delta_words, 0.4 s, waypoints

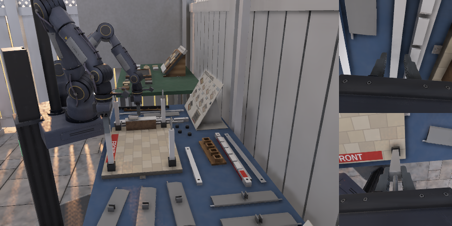R -259 437 991, 0 100 1, 11 1 -99, 21. L -206 589 1577, 0 100 0, 14 1 -99, 35. Base. Camera 1428, -1 35 94, 100 2 0

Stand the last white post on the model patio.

R down 9 tipnear 1 close 21 L right 0 B499500500
